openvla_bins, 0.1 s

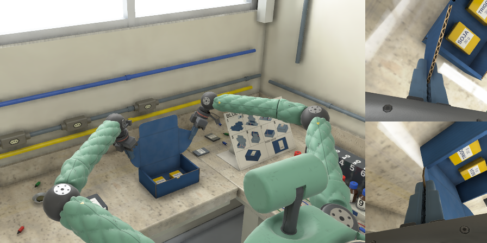R 41 78 1970, -44 86 28, 20 39 -90, 2. L -236 158 1804, 23 71 66, 83 21 -51, 2. Base. Camera 1121, 1 -89 -45

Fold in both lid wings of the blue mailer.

128 131 122 128 150 138 0 134 129 126 128 105 118 0 128 128 128
